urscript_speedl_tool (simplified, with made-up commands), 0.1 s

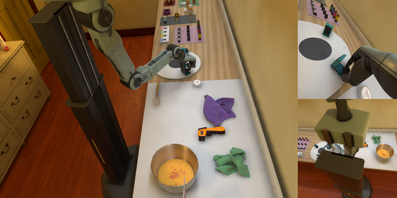R 124 1039 1313, 0 100 0, 80 0 61, 15, tips 19 33 148, 21 80 150, 8 54 84, -14 50 75. Base. Camera 1074, -10 70 71, 99 14 0

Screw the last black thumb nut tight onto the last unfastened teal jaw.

speedl(in_tool([0.000, 0.000, 0.000, 0.00, 0.00, 0.00]), a=5)
rq_move(216)
set_thumb([-0.068, 0.015, -0.006])
set_index([0.059, -0.013, -0.006])
set_middle([0.000, 0.000, 0.000])
set_ring([0.000, 0.000, 0.000])
set_base([0.000, 0.000, 0.00])
